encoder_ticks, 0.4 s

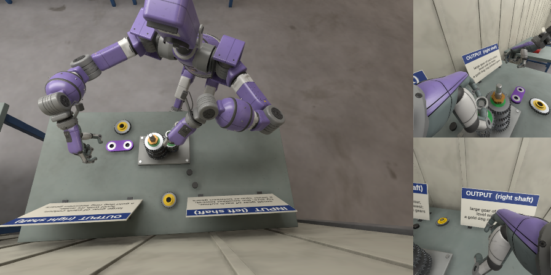R joints 112 43 -50 81 -94 74 -153, 642 -149 172, -12 47 -87, 97 26 0, 35, tips 15 12 111, 15 81 112, 6 44 74, -10 40 66. L joints 121 57 -58 125 82 -75 72, 485 87 206, -6 -48 -88, -99 12 0, 15, tips 18 -25 107, 18 -67 108, 6 -45 63, -11 -43 56. Torso joints 276. Base. Camera 711 290 944, -35 -8 -93, -36 93 6
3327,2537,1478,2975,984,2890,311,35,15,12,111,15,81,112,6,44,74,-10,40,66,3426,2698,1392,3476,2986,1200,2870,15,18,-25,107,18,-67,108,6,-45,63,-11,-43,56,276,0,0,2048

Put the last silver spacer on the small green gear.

3327,2537,1478,2975,984,2889,311,35,15,12,111,15,81,112,6,44,74,-10,40,66,3383,2715,1380,3501,2947,1232,2875,0,18,-28,105,19,-60,105,6,-45,63,-10,-43,56,276,0,0,2048
